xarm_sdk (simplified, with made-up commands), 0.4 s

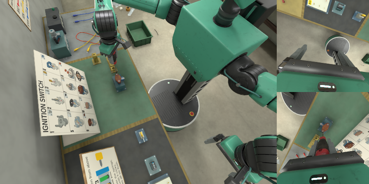R 505 -169 218, -1 0 -100, 79 61 -1, 32. L 372 422 255, 0 0 -100, 0 -100 0, 110. Base. Camera 631 279 765, -24 -37 -90, -87 49 3
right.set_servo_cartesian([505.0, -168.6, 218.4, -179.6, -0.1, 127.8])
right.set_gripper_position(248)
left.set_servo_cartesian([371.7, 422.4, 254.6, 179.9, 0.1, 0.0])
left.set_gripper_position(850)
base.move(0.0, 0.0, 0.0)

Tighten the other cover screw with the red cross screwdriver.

right.set_servo_cartesian([504.9, -168.6, 211.1, -180.0, -0.4, 181.5])
right.set_gripper_position(58)
left.set_servo_cartesian([371.8, 422.5, 254.6, 180.0, 0.1, 0.0])
base.move(0.0, -0.2, 0.0)
